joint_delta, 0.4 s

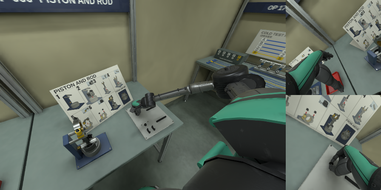R joints 79 62 -113 99 36 -33 67, 501 -276 15, 0 0 -100, 100 9 0, 0, tips 15 36 124, 16 58 125, 7 44 66, -10 40 58, -21 40 53. L joints 55 85 -38 135 71 -78 50, 401 271 312, 0 0 -100, -100 0 0, 96, tips 15 12 123, 21 -106 124, 4 -106 125, -13 -107 122, -28 -104 102. Torso joints 346. Base. Camera 88 -47 582, 63 -42 -65, -54 -84 2

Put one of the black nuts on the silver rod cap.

R557526488534596507374499t502516494i502483493m500501497r500501498l500501499 B500500500
